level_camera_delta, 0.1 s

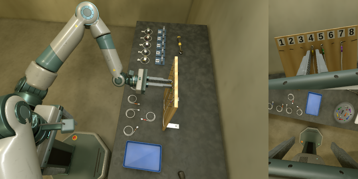R -225 492 76, 0 100 0, -8 0 -100, 128. L 159 685 402, 99 0 -13, -13 0 -99, 18. Base. Camera 1842, -3 88 48, 100 3 0

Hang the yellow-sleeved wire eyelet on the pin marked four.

R500500500 L486500502 B500500500
